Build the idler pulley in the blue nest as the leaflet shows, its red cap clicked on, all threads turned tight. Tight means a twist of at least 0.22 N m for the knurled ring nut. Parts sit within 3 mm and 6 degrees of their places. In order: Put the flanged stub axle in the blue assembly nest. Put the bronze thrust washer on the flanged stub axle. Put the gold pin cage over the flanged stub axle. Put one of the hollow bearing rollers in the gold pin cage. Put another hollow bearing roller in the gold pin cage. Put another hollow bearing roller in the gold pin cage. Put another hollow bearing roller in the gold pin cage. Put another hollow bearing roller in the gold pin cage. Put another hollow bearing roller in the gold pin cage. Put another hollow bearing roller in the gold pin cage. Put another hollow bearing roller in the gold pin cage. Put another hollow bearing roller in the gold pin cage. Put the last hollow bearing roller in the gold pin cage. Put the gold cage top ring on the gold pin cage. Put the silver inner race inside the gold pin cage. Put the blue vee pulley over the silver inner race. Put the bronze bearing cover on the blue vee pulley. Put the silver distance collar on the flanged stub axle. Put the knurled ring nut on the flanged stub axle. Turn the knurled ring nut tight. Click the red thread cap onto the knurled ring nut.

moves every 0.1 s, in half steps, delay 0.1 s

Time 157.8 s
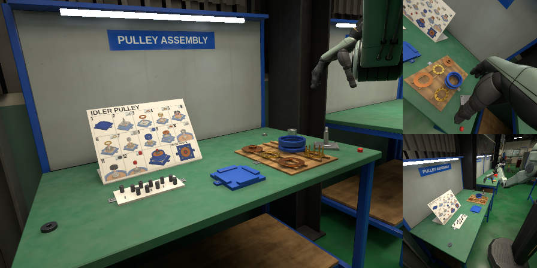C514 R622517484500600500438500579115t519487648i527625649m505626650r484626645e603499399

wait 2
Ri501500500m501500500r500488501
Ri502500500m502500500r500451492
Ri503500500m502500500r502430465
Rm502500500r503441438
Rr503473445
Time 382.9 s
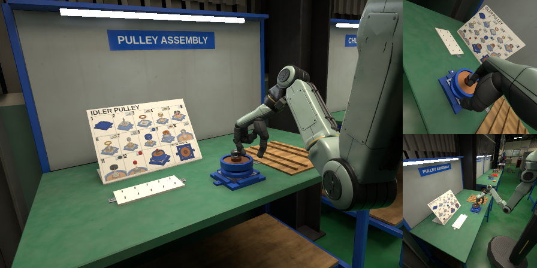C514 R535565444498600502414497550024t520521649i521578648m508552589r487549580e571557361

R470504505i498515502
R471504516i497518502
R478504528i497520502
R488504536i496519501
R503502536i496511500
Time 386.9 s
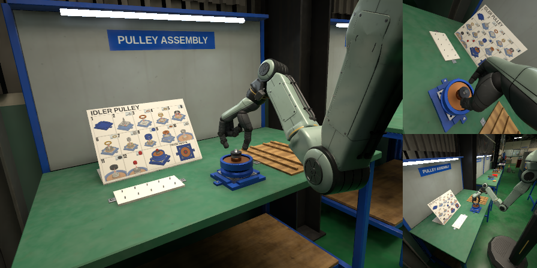C514 R525560452500600500413500550031t520521649i519590650m508552589r487549580e567554373

Rt500498501i501503501m500500503
Rt500489502i502513502m499501518
Rt500481502i505522502m498522545
Rt500473499i509527499m499560554
Rt500479497i507517498m501564538
Rt500485497i506510498
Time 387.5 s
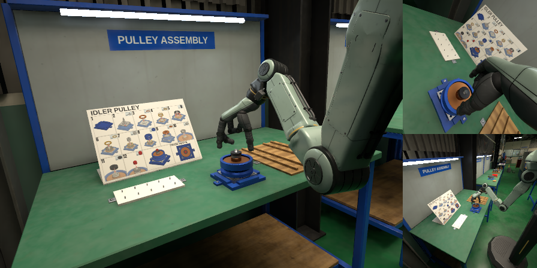C514 R524561452500600500413500550088t519497650i527618651m506590645r487549580e567554373

Rt500493498i503505499m501520500
Ri502504499m501511499
hold
hold
hold
R500502500t500507501i500498500m500496500
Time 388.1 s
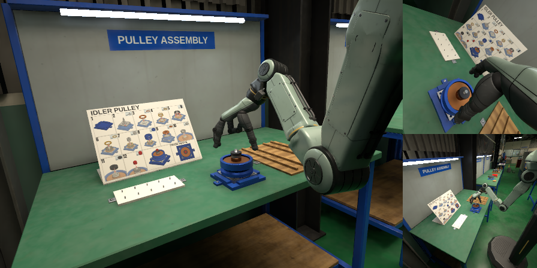C514 R524561452500600500413500550115t519487647i531625649m508626649r487549580e567554373

R500504500t500511502i500494501m500493501
R500506500t500512501i500492501m500490501
R500506500t500511500i500490500m500489500
R500506500t500510500i500490500m500489500
R500506500t500510500i500490500m500489500
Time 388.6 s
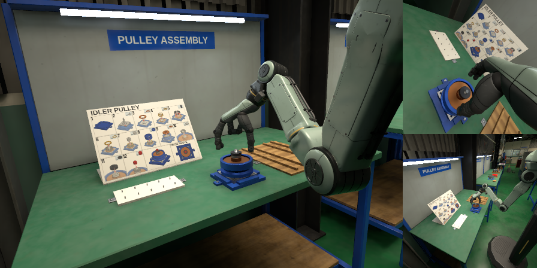C514 R524562452500600500413500550092t520503649i531614650m508613650r487549580e567554372

R500506500t500510500i500490500m500489500
R500506500t500510500i500490500m500489500
R500506500t500510500i500489500m500490500
R500506500t500509500i500489500m500490500
R500506500t500501500i500495500m500495500
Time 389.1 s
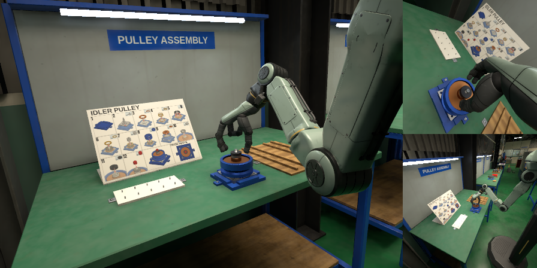C514 R524563452500600500413500550060t520518649i531597650m508596650r487549580e567554372

R500506500t500502500i500496500m500496500
R500506500t500499500m500499500r500500499
R502506500t500505499i500496499m500497499r500500498
R502506500t500501500i500498500m500499500r499500500
R500506498t500502500i500498500m500498500
